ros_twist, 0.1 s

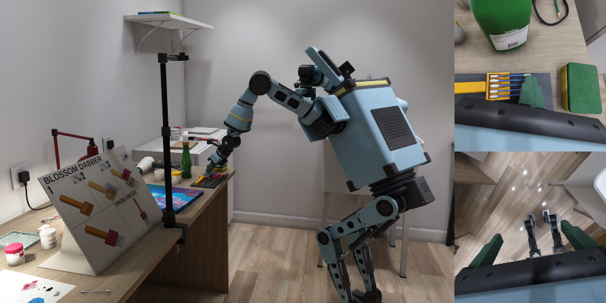R 363 43 298, 0 0 -100, 0 -100 0, 110. L 518 577 31, 60 22 -77, 35 -94 1, 0. Base. Camera -957 1633 556, 76 -61 -23, -62 -78 -1

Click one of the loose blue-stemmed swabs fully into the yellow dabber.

right_twist: {linear: {x: 0.000, y: 0.000, z: 0.000}, angular: {x: 0.00, y: 0.00, z: 0.00}}
right_gripper: {position: 0.110}
left_twist: {linear: {x: 0.004, y: -0.003, z: -0.012}, angular: {x: 0.00, y: 0.00, z: 0.00}}
left_gripper: {position: 0.000}
cmd_vel: {linear: {x: 0.000, y: 0.000}, angular: {z: 0.00}}
